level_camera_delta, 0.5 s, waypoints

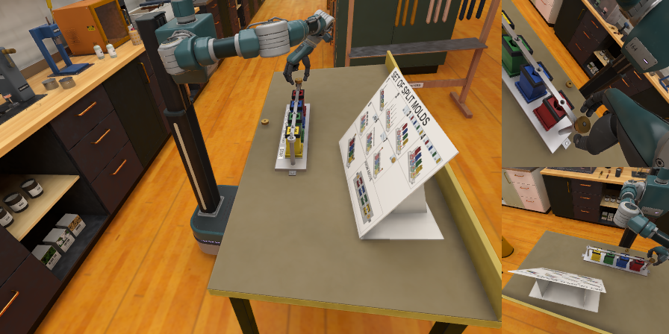R 126 493 1150, 0 100 1, -98 0 -20, 41, tips 15 18 124, 24 75 125, 7 74 125, -10 40 66, -21 39 60. Base. Camera 1481, -9 62 78, 99 14 0

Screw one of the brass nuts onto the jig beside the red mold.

R501500499498417500499t500500500m500500500r500500500l500500500 B500500500
